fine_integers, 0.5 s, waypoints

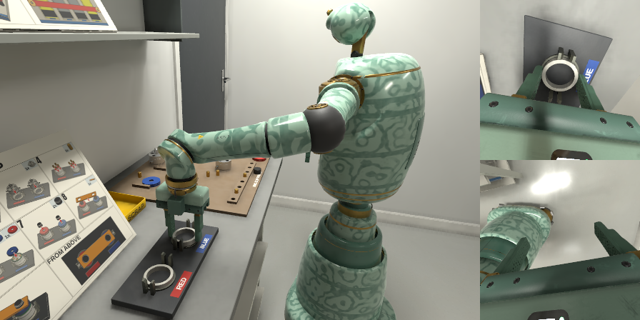R 286 -295 767, 0 0 -100, 28 -96 0, 110. L 306 652 887, -1 0 -100, -97 -25 1, 57. Base. Camera -87 1119 1331, 43 -81 -39, -88 -48 3
28590,-29473,76741,31066,4373,-2,11000,30580,65194,88699,24827,-19151,-111,5717,0,0,0

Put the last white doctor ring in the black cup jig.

28591,-29485,76738,31066,4373,-2,11000,30603,65209,88251,24825,-19168,26,7318,-1,0,0
